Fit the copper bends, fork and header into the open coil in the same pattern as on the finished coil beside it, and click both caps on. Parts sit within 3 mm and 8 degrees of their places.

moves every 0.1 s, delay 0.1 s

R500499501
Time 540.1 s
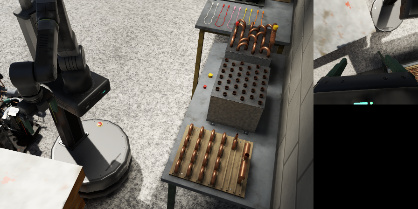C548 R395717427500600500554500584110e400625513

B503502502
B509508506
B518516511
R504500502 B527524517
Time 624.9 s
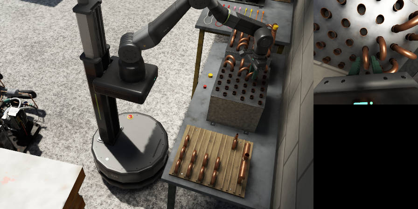C548 R625761541500600500482500598030e546657558

hold
R499493500
R499486500
R497477499
R494472496
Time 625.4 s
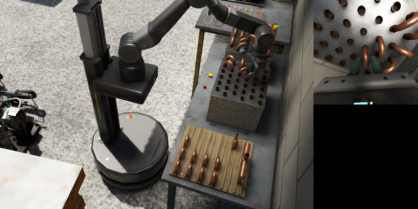C548 R625756541500600500482500598030e544655558

R484474488
R473480479500498500500
R463489471500492500500
R457498467500486500500
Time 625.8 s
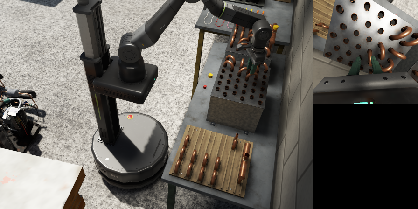C548 R614747533501600500477500597030e535646555

R455504466500483501500
R456507466500483501500
R457510467500484500500
R457513467499484500500
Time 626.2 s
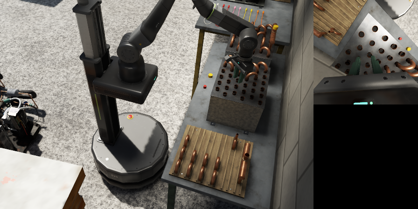C548 R598750519500600501456499590030e527641549

R457514467499483500500
R457515468500483500500
R457517468500484500500
R458519469499484500500
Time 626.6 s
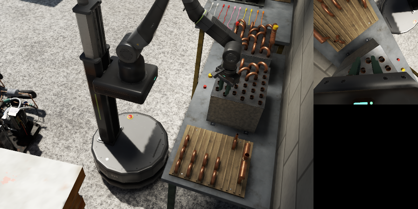C548 R577758503501600501432500574030e519637540

R459520469499483501500
R460521469500483501500
R460523470500484500500
R460524471499484500500
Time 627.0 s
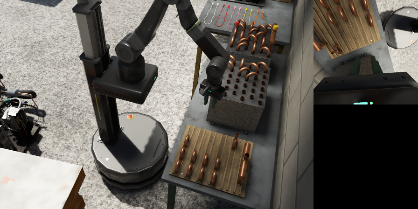C548 R562766490500600501418500557030e517638534

R461526471499483500500
R463529472500484500500
R466533475500490500500
R471535479499496500500
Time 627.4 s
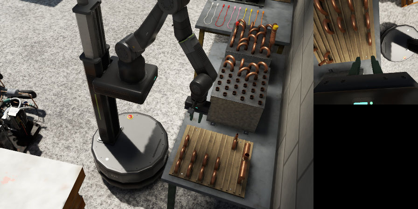C548 R543781476500600501406500535030e517644518

R481533487
R490528494
R496519498
R499511500
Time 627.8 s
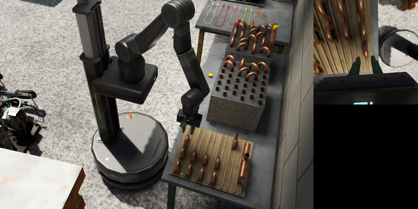C548 R538794472500600500406500534030e521652509

R500505502
hold
hold
hold
hold
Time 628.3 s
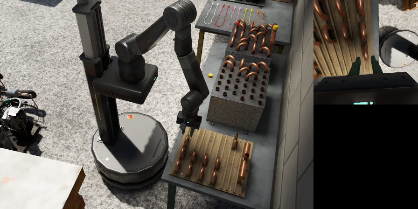C548 R538795472500600500406500534030e522653508

hold
R500499502
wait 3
R500508501500499500500
R500517502
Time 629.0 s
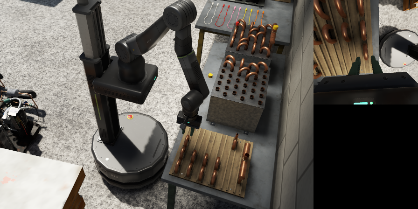C548 R538797472500600500406500534030e523654508

R500524502
R500526502
R499520501
R499511501
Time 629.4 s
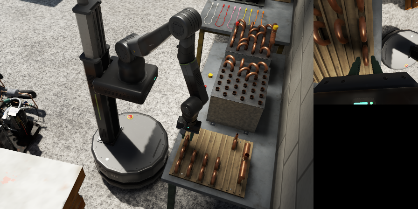C548 R539807473500600500406500533030e529662503

R499504501
R500501501
hold
R500499501500500500470
hold
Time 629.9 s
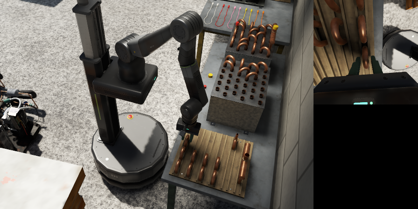C548 R539808473500600500406500533030e529663503

hold
hold
hold
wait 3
R499493500
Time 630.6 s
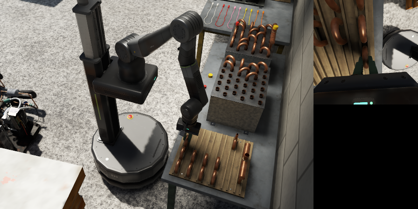C548 R539808473500600500406500533014e529663503

R499486501
R501476502
R503466503
R509457506
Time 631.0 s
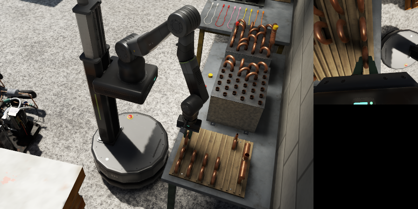C548 R539798473500600500406500533014e525655508

R515453509
R522453513
R527456516
R532460518
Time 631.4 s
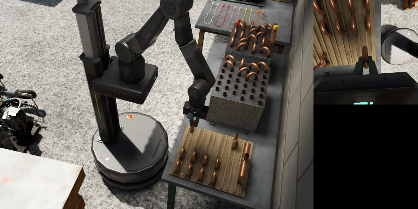C548 R549778478500600500406500533014e518643521

R534463519
R537466520
R539469522
R540472523
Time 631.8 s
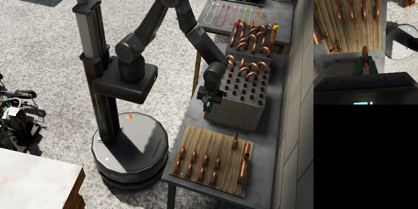C548 R565763487500600500406500533014e517639532

R541474523
R542477523
R543479524
R543481524
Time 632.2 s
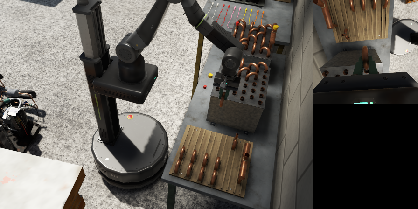C548 R581754496500600500406500533014e520639537

R544482524
R545485525
R545487525
R545489525
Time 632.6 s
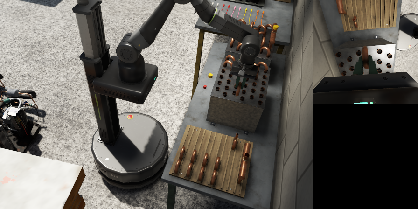C548 R604746509500600500406500533014e530644544

R546491525
R546495526
R546499526
R544506524
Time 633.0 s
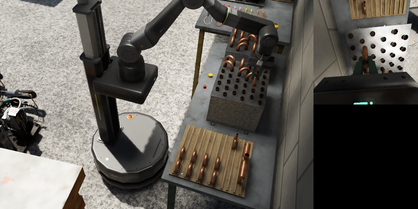C548 R625744520500600500406500534014e542654549

R539513521
R526518514
R512520508
R503515502
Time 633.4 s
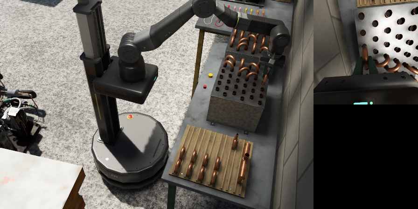C548 R637751527500600500406500533014e551663551

R500510500
hold
hold
hold
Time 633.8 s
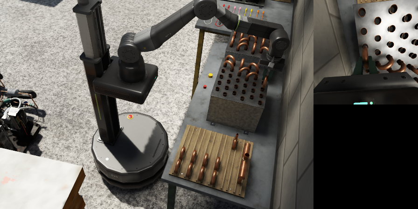C548 R637755527500600500406500533014e553666551

hold
hold
hold
R498500499
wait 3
R499503500
